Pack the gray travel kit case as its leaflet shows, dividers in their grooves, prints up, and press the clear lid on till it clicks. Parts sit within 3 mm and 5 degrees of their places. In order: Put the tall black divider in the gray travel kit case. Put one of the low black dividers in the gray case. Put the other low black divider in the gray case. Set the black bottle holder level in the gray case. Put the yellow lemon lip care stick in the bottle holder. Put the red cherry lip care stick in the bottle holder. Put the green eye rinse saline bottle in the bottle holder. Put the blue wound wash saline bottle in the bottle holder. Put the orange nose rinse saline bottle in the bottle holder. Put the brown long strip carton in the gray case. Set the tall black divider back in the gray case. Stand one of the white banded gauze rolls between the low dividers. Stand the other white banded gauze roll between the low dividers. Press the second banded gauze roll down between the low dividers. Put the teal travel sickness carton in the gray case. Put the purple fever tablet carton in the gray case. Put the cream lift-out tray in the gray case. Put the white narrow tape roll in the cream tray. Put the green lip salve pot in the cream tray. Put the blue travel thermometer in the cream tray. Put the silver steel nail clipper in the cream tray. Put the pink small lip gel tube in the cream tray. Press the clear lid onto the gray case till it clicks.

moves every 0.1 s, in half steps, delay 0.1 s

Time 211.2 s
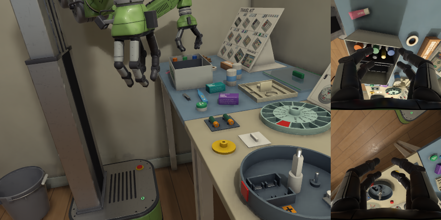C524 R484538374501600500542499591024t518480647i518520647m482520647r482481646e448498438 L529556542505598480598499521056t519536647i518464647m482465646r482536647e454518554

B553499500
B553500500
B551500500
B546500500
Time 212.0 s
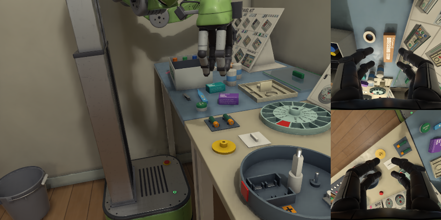C524 R526539379500600500543500591024t518480647i518520647m482520647r482481646e488498443 L571557547504598480598500521056t519536647i518464647m482465646r482536647e493518560

hold
hold
hold
hold
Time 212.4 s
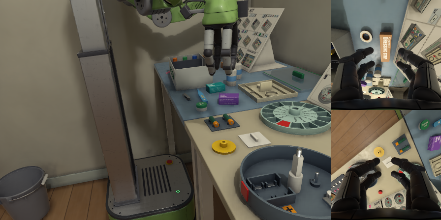C524 R527538379501600500543499590024t518480647i518520647m482520647r482481646e491498443 L572556548505598480598499521056t519536646i518464647m482465646r482536647e496518560

hold
hold
hold
hold
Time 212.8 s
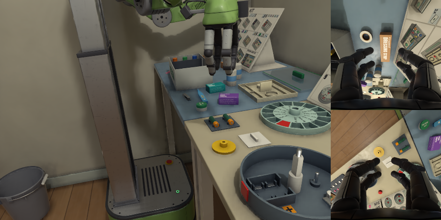C524 R528539379500600500542500591024t518480647i518520647m482520647r482481646e491498443 L573557548504598480598500521056t519536647i518464647m482465646r482536647e496518560

hold
L494522501
L497544501
L497548501
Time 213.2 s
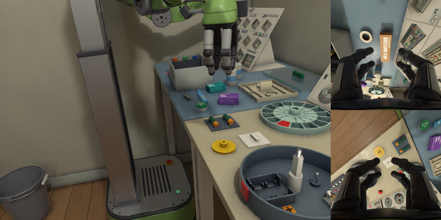C524 R527539379500600500543499591024t518480647i518520647m482520647r482481646e491498443 L572558548505598480598500521056t519536647i518464647m482464646r482536647e496519560

L497538501
L497520501
L497504501
hold
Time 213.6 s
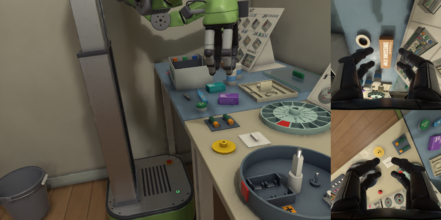C524 R528539379500600500542500591024t518480647i518520647m482520647r482481646e491498443 L572566547504598480598500521056t519536647i518464647m482464646r482536647e494521560

L496498502500498500500
hold
L499500502
hold
